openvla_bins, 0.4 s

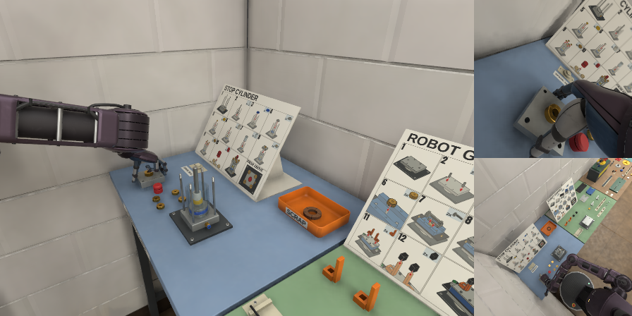R -293 59 930, 1 90 44, 83 -25 50, 81, tips 13 -11 103, 20 89 104, 5 90 105, -9 34 55, -18 33 50. Base. Camera 1328, -1 -90 -44

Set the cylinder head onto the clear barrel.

128 128 128 128 128 128 195 128 136 130 128 121 129 128 120 128 128 128 128 128 128 128 128 128 128
